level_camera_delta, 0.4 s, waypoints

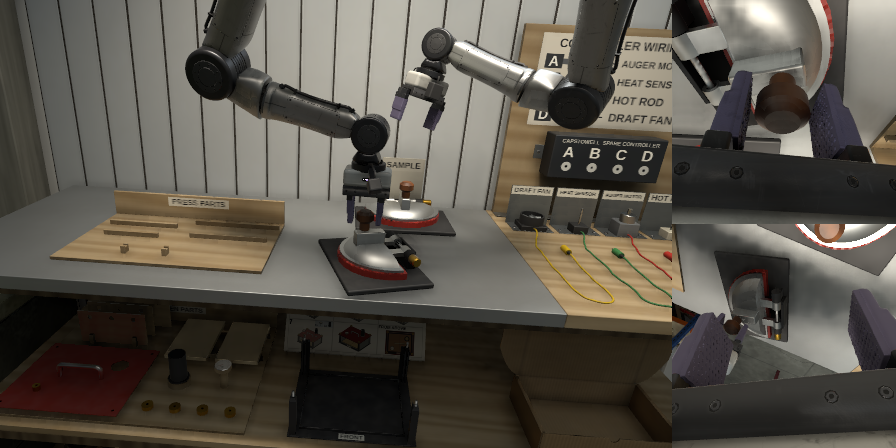R 197 142 1122, -26 96 -4, 87 26 42, 94. L 75 318 891, 0 100 -1, -99 0 13, 47. Base. Camera 433, 2 35 94, 100 -5 0

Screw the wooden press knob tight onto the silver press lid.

R500501500 L500500501500387500500 B500500500
